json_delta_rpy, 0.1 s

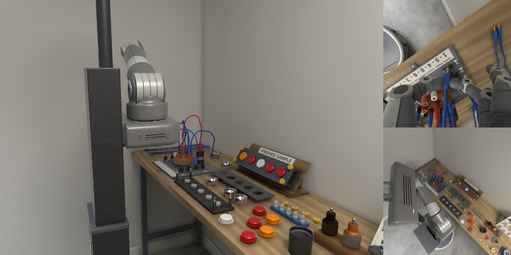R 299 649 123, 13 12 -98, 51 84 17, 9, tips 0 -18 157, 30 97 175, 0 14 159, -30 105 172. Base. Camera -199 -1056 558, 37 91 -18, 93 -38 1

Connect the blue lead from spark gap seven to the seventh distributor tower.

{"arm": {"position": {"x": 5.5, "y": -17.2, "z": 7.5}, "rotation": {"roll": -1.6, "pitch": -3.3, "yaw": 5.5}, "grip": 0.00, "ring": {"ring_x": 0.0, "ring_y": -2.8, "ring_z": 1.6}}}
